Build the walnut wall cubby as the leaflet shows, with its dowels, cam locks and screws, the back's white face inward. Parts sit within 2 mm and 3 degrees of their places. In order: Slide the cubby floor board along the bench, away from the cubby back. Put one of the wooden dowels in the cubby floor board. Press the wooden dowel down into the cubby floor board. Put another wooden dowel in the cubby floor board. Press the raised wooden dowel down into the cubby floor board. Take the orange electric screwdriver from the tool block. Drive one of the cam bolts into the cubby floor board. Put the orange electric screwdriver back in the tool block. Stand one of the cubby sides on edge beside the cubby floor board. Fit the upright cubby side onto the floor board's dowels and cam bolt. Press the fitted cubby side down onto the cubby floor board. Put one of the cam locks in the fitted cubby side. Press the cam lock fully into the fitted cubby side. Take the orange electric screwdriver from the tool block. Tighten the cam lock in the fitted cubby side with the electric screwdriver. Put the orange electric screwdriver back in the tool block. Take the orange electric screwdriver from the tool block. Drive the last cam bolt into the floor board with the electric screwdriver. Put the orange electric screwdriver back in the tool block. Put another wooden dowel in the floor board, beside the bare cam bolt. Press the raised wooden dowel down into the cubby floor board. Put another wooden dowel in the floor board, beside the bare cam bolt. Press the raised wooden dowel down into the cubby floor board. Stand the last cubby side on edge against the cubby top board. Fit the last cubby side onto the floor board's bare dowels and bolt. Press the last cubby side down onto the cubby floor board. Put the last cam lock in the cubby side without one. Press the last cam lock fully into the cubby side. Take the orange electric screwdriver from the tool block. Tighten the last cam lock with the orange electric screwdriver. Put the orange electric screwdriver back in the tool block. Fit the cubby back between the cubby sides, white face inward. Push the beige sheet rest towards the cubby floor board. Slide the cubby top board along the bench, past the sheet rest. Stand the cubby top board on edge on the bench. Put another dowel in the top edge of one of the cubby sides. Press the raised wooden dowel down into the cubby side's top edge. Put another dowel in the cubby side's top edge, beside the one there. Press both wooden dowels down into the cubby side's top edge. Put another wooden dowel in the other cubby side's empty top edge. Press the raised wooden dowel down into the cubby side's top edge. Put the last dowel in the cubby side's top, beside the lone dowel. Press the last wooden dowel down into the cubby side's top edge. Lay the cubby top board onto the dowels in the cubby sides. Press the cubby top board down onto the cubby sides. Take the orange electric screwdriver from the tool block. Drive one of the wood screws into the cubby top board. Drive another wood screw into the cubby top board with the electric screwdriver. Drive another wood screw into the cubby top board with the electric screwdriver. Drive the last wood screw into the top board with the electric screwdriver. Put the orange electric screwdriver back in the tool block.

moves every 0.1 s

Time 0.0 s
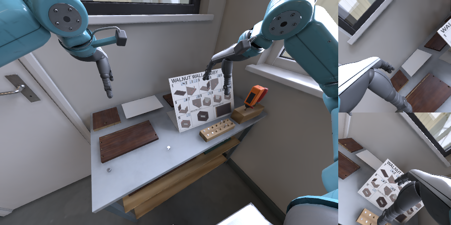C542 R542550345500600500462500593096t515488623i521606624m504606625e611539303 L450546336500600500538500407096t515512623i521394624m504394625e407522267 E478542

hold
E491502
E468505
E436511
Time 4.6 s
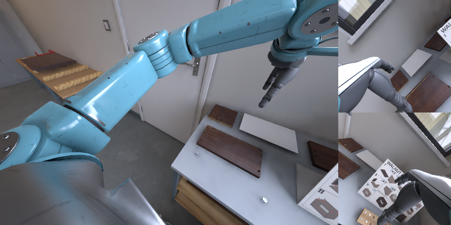C542 R622550244500600500566500575096t515488623i521606624m504606625e616539164 L573546322500600500434500425096t515512623i521394624m504394625e492522330 E542542

E385500
E376500
E385500
E410500
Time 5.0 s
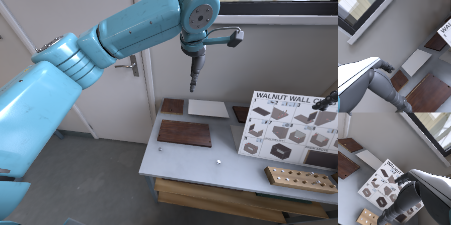C542 R597550305500600500518500598096t515488623i521606624m504606625e633539233 L515546346500600500482500402096t515512623i521394624m504394625e441522311 E511542

E446500
hold
hold
hold
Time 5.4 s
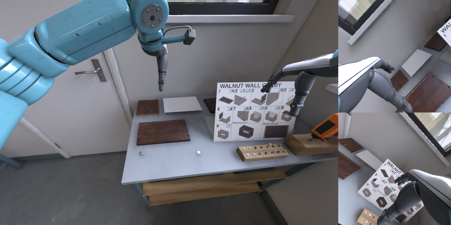C542 R582550321500600500500500600096t515488623i521606624m504606625e630539257 L493546347500600500500500400096t515512623i521394624m504394625e427522299 E500542

hold
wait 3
Lt500504499i500495498m500498499
Lt497512494i500486493m500491495
Lt501519488i500484489m500485490
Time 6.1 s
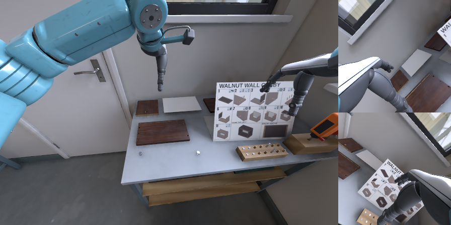C542 R582550322500600500499500600096t515488623i521606624m504606625e630539258 L493546347500600500501500400096t514520620i521386621m504388622e427522299 E500542

Lt502519486i500481485m500484488
Lt501513489m500485488
Lt500506494m500490492
Lt497502498
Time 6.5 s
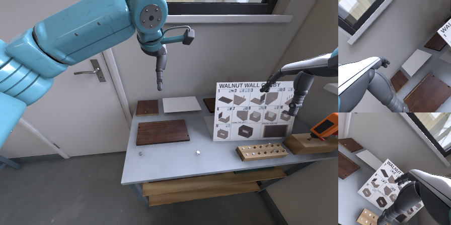C542 R582550322500600500499500600096t515488623i521606624m504606625e630539258 L493546347500600500501500400096t515536607i521371608m504372610e427522299 E500542

Lt499501499
L500502500t500501499
L500510501
L499521502500499500500
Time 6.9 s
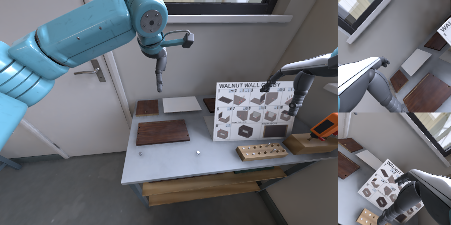C542 R582550322500600500499500600096t515488623i521606624m504606625e630539258 L493549347500600500501500400096t515537606i521370607m504370608e427523299 E500542

L498535502500498500500
L498545503500498500500
L498551503500498500500
L499552503500498500500e495525502
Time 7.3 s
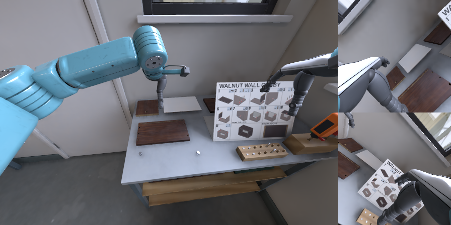C542 R582550322500600500499500600096t515488623i521606624m504606625e630539258 L492568348500600500504500400096t515537606i521370607m504370608e424533300 E500542

L498552504500497500500e496524501
L498552504500497500500e497526500
L498553503500498500500e498528499
L498553503500498500500e500528499
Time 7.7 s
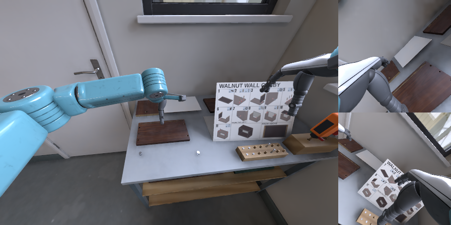C542 R582550322500600500499500600096t515488623i521606624m504606625e630539258 L491590350500600500507500400096t515537606i521370607m504370608e423544301 E500542

L498553503500497500500e501527498
L499552504e503526498
L499548503501498500500e503525497
L498544502e502523496
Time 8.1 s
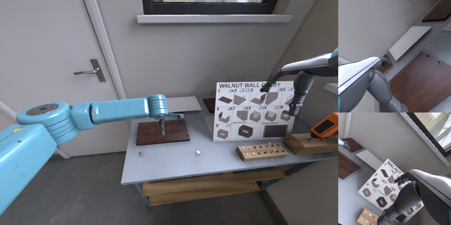C542 R582549322500600500499500600096t515488623i521606624m504606625e630539258 L490611351500600500511500401096t515537606i521370607m504370608e425554300 E500542

L499535501500499499500e503518497
L499526501e503513497
L500517501e503508498
L500510500
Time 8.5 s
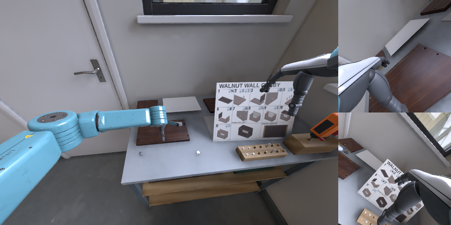C542 R582550322500600500499500600096t515488623i521606624m504606625e630539258 L490622352500600500511500401096t515537606i521370607m504370608e426561298 E500542

hold
L500501500
hold
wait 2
Li503502504m500508510
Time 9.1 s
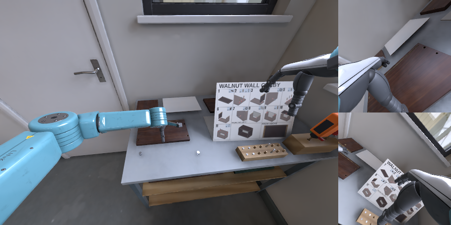C542 R582550322500600500499500600096t515488623i521606624m504606625e630539258 L490622351500600500511500401096t515537606i521370607m504370608e426561298 E500542

hold
Li503500502m500507509
Li501495497m500498503
Lm500495501
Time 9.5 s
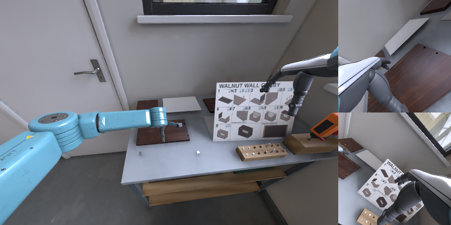C542 R582550322500600500499500600096t515488623i521606624m504606625e630539258 L490622351500600500511500401096t515537606i525368608m504375619e426561298 E500542

Lm500493499
Lm500492498
Lm500492497
hold
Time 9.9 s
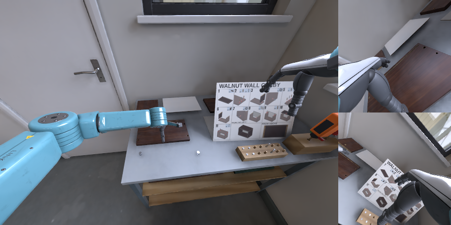C542 R582550322500600500499500600096t515488623i521606624m504606625e630539258 L490622351500600500511500401096t515537606i525366607m504365616e426561298 E500542

hold
L500506500502499501500
L500512500503499501500
L501514500
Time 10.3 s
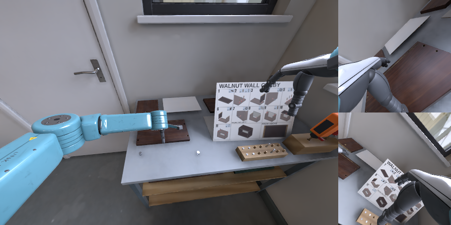C542 R582550322500600500499500600096t515488623i521606624m504606625e630539258 L490625352500600502512502401096t515537606i525366607m504364616e426563298 E500542

L500511500502500501500
L500508500
L500507500
hold
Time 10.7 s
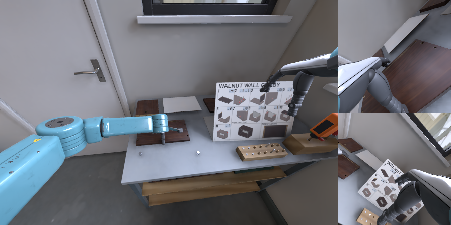C542 R582550322500600500499500600096t515488623i521606624m504606625e630539258 L490628352499600503512503401096t515537606i525366607m504364616e427565298 E500542

hold
hold
L500503500501500500500
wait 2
Lt486495505i498512509m500518508
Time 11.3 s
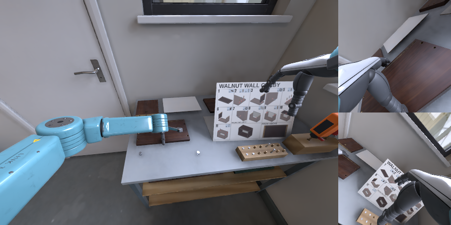C542 R582550322500600500499500600096t515488623i521606624m504606625e630539258 L491628352499600503512503401096t514537606i525366607m504364616e427565298 E500542

Lt481490507i498511509m500520509
Lt480484508i498511508m500519507
Lt478475506i499511507m501527509
Lt480469507i499514509
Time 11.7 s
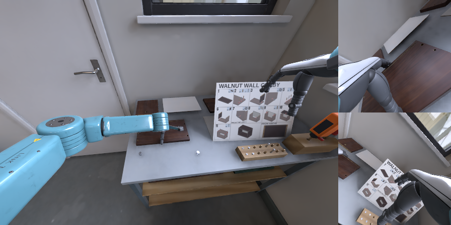C542 R582550322500600500499500600096t515488623i521606624m504606625e630539258 L491627352499600502513502401096t497532608i523373613m504374620e428564298 E500542

Lt486469508m501525508
Lt497470513m501521507
Lt494472511m501522507
Li499508504
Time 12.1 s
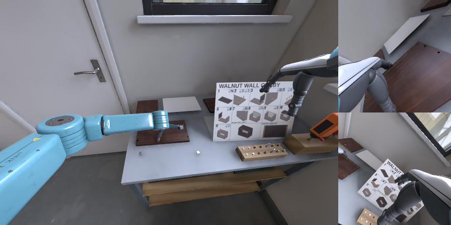C542 R582550322500600500499500600096t515488623i521606624m504606625e630539258 L491626353499600501513501401096t484520610i523379617m504380624e428564298 E500542

hold
hold
hold
L497510497
L497507496
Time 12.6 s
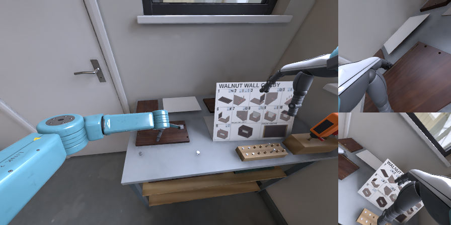C542 R582550322500600500499500600096t515488623i521606624m504606625e630539258 L491626353498600501513501401096t482519611i523380618m505381624e428563298 E500542

L498505496
L498503497
L499501498t501481506i499506503m500517504
L499500498t498479504i499507503m500519504
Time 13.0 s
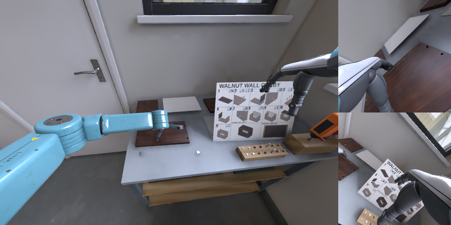C542 R582550322500600500499500600096t515488623i521606624m504606625e630539258 L490625352498600501512501401096t481514613i522385620m505386626e428563298 E500542

Lt497480502i500506503m500518503
Li500505502m500517502
Lt501490501m499512502
L500503499t503496501i500502501m499507501
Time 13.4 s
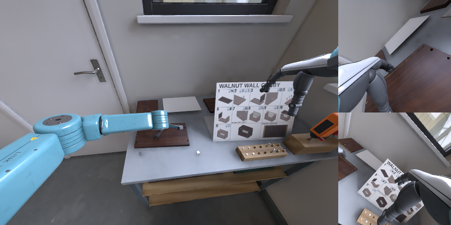C542 R582550322500600500499500600096t515488623i521606624m504606625e630539258 L490625352498600502512502401094t476502612i522391623m506394628e427563298 E500542

hold
hold
L499496500
L499489501
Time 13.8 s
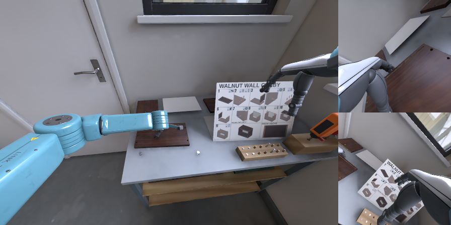C542 R582550322500600500499500600096t515488623i521606624m504606625e630539258 L490624352498600502512503401090t477499613i522392623m505396628e427563298 E500542

L500481502
L500479502e498486504
L500481503e498487503
L500485503
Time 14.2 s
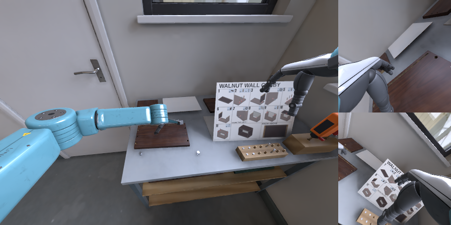C542 R582550322500600500499500600096t515488623i521606624m504606625e630539258 L490616353499600504512504401087t478498613i522392623m505401629e426558299 E500542

L500491501
hold
hold
hold
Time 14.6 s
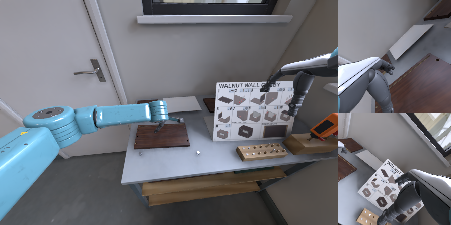C542 R582550322500600500499500600096t515488623i521606624m504606625e630539258 L490614353499600504512504401086t478498613i522392623m505401629e426557299 E500542

hold
Lt499500499
Lt506503503m500499499
Lt517508507i499501500m500496498
Lt528511509m499494497
Lt526509506i499501500m499494497
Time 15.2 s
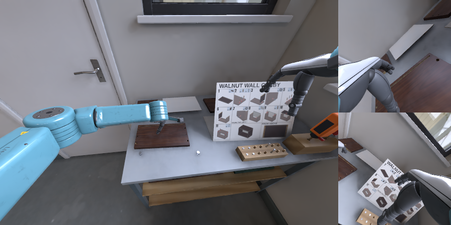C542 R582550322500600500499500600096t515488623i521606624m504606625e630539258 L490614353499600504512504401095t495506620i521394624m505397627e426557299 E500542

Lt518506503
Lt511503501
Lm500499500
hold
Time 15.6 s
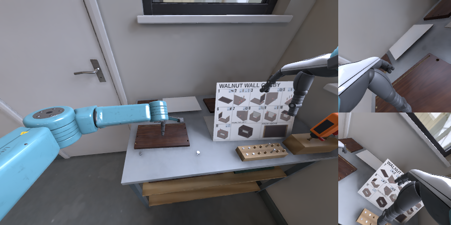C542 R582550322500600500499500600096t515488623i521606624m504606625e630539258 L490614353499600504512504401096t514512623i521394624m504394625e426557299 E500542

Lt502499500i500502501
Lt524485503i501493497m500495500
Lt552456494i503477488m500483497
Lt557427475i505469480m500471490
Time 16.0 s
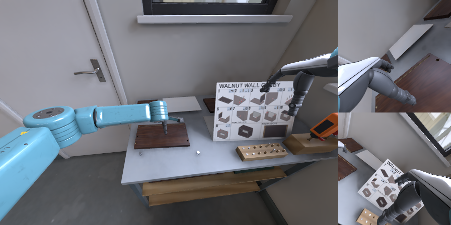C542 R582550322500600500499500600096t515488623i521606624m504606625e630539258 L490614353499600504512504401096t542497625i522385620m504386625e426557299 E500542

Lt528412457i504474480m500464481
Lt490425457i503486487m501472481
Lt477455473m501486488
Lt486484491i500498497m500497496
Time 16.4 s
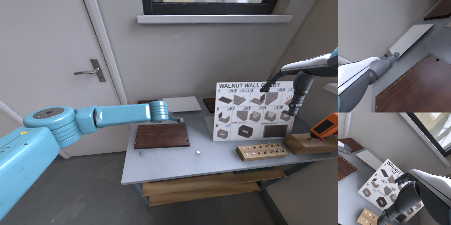C542 R582550322500600500499500600096t515488623i521606624m504606625e630539258 L490614353499600504512504401033t564402578i526359600m505349605e426557299 E500542

Lt496501503i495513512m499513510
Lt495517511i490543526m499556521
Lt486530512i492575526m501595496
Lt474541504i496576511m502587461
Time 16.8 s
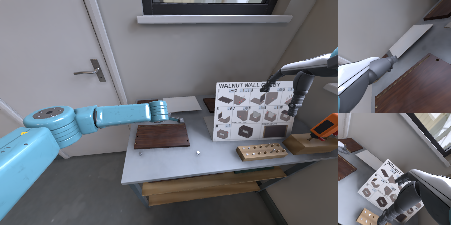C542 R582550322500600500499500600096t515488623i521606624m504606625e630539258 L490614353499600504512504401000t553414588i517401626m504409624e426557299 E500542

Lt470540495i500550499
Lt478528494i500519497
Lt487515496
Lt494505496m501501498
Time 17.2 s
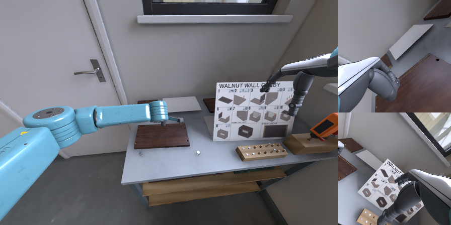C542 R582550322500600500499500600096t515488623i521606624m504606625e630539258 L490614353499600504512504401000t524454583i516447626m506457579e426557299 E500542

L502500502500500499500i500502499m501501498
L509500505500501498500t499501498i501504499m500500495
L510500506501501498500m500499496
L506500503
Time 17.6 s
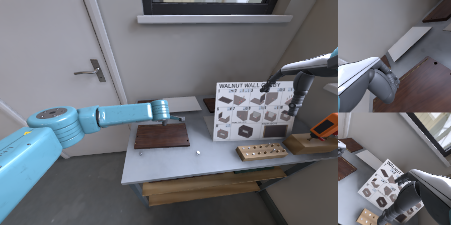C542 R582550322500600500499500600096t515488623i521606624m504606625e630539257 L493614355501600504511504401000t521455580i517451625m506457575e428558300 E500542

hold
hold
L508500505501501498500
L518500511502502495500
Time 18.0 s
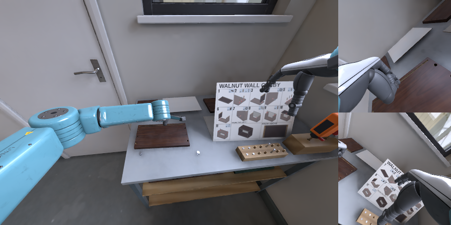C542 R582550322500600500499500600096t515488623i521606624m504606625e630539258 L494614356502600505511505401000t521456580i517452625m506456575e429558300 E500542

L531499517502504492500
L539499522503505490500
L542500525504506489500
L540502524504506489500e531504499
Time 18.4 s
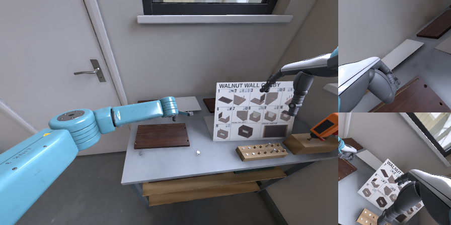C542 R582550322500600500499500600096t515488623i521606624m504606625e630539258 L507614363513599507506507400000t521456580i517452625m506456575e439561300 E500542

L529508517504504492500
L517514510503502495500
L507515504
L502511502
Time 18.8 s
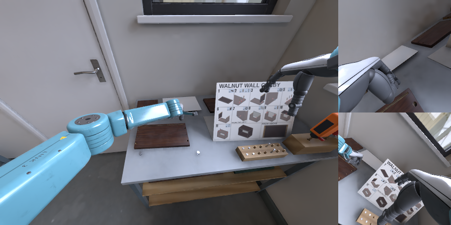C542 R582550322500600500499500600096t515488623i521606624m504606625e630539258 L518618369523597510502510401000t521456580i517452625m506456575e447564299 E500542

hold
L500502500
hold
hold
hold
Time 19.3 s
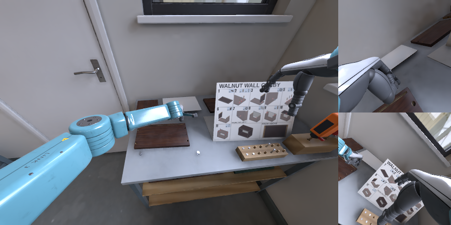C542 R582550322500600500499500600096t515488623i521606624m504606625e630539258 L519620370524597511502511401000t521456580i517452625m506456575e448564298 E500542

L500507500
L500514499
L501516497
L502512495
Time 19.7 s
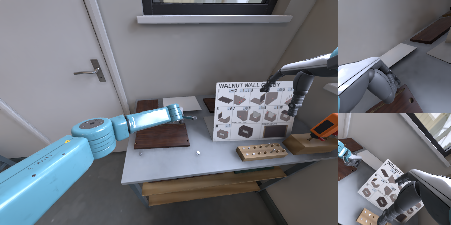C542 R582550322500600500499500600096t515488623i521606624m504606625e630539257 L519624369524597511502510401000t521456580i517452625m506456575e449567298 E500542

L503506491500501500500
L504502488500503500500
L505500485500504500500
L506500482500505500500
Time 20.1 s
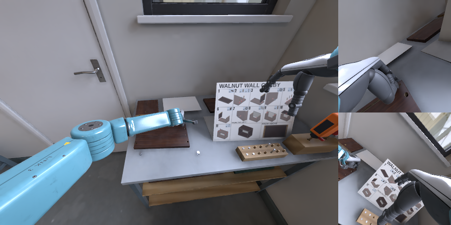C542 R582550322500600500499500600096t515488623i521606624m504606625e630539257 L520626365524597510499511401000t521456580i517451625m506456575e447568297 E500542

L506500481500505500500i500502499e492499501
L505501481500505500500
L505500482499504500500i500503499
L504500485499504500500i501505498
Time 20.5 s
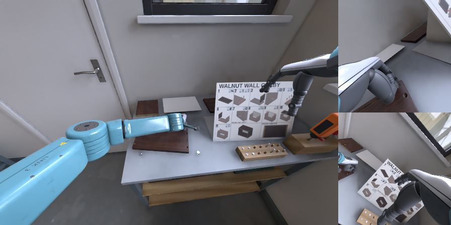C542 R582550322500600500499500600096t515488623i521606624m504606625e630539257 L523626357525597508492511401000t521456580i517451625m506456575e443569297 E500542

L502500491
Li500502499
hold
Li499498501
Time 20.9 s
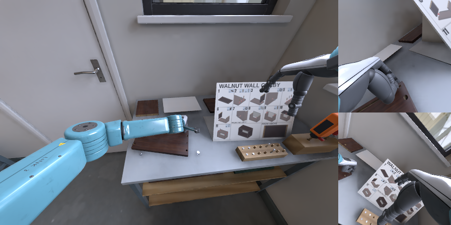C542 R582550322500600500499500600096t515488623i521606624m504606625e630539257 L523626354525597508490510401000t521456580i517453624m506456575e442569297 E500542

hold
Li500501500
Li500501500
hold
L500500499
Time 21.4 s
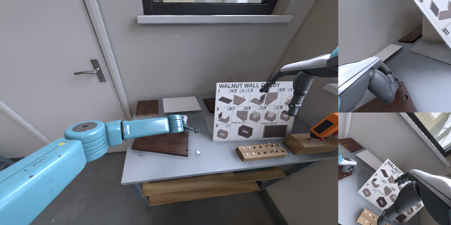C542 R582550322500600500499500600096t515488623i521606624m504606625e630539257 L523626355525597507490510401000t521456580i517453624m506456575e442569297 E500542

L502500495
L503500491
L504500487500502500500i500499500
L503500486500503500500
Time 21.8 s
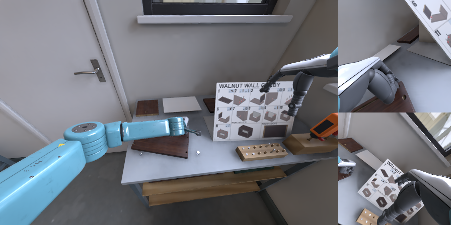C542 R582550322500600500499500600096t515488623i521606624m504606625e630539257 L524626351525597507488510401000t521456580i517453624m506456575e442570297 E500542

L503500486500503500500
L502500489500503500500i500498501
L501500493
Li499497501
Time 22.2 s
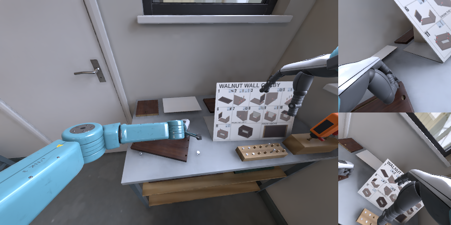C542 R582550322500600500499500600096t515488623i521606624m504606625e630539257 L525626347525597507485511402000t521456580i517451625m506456575e440571297 E500542

Li499499500
Li500501500
hold
Li500499500
Li500501500
Li499500500
Li500502499 E498500
